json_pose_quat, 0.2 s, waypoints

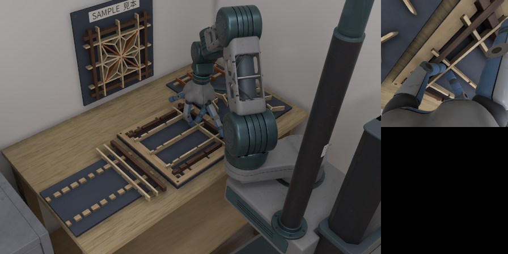R 465 48 836, -3 9 -100, -10 99 9, 4, tips 0 -9 158, 129 0 133, 0 14 159, -129 0 133. Base. Camera -408 785 1759, 59 -49 -64, -60 -80 5
{"arm": {"position": [0.465, 0.048, 0.836], "rotation": [0.012, 0.051, -0.998, -0.047], "gripper": 0.004, "thumb": [0.000, -0.009, 0.158], "index": [0.129, 0.000, 0.133], "middle": [0.000, 0.014, 0.159], "ring": [-0.129, 0.000, 0.133]}, "base": [0.000, 0.000, 0.000]}

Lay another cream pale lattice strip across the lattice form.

{"arm": {"position": [0.465, 0.049, 0.835], "rotation": [0.013, 0.051, -0.997, -0.047], "gripper": 0.010, "thumb": [0.000, -0.018, 0.157], "index": [0.128, 0.000, 0.133], "middle": [0.000, 0.012, 0.158], "ring": [-0.128, 0.000, 0.133]}}
